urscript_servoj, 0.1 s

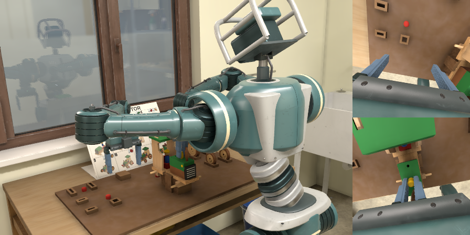R joints 100 -6 -96 100 90 -84 106, 324 114 168, 14 -1 -99, 1 -100 1, 14. L joints 111 75 -113 120 94 -85 44, 377 330 164, 0 0 -100, 0 -100 0, 106. Torso joints 353. Base. Camera -710 852 640, 79 -55 -25, -58 -81 -4
servoj([1.7389, -0.1054, -1.6800, 1.7486, 1.5758, -1.4644, 1.8445]) # right
rq_move(222) # right
servoj([1.9447, 1.3007, -1.9798, 2.0872, 1.6334, -1.4771, 0.7663]) # left
rq_move(10) # left
set_torso([0.353])
set_base([0.000, 0.000, 0.0000])

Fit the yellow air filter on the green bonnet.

rq_move(189) # right
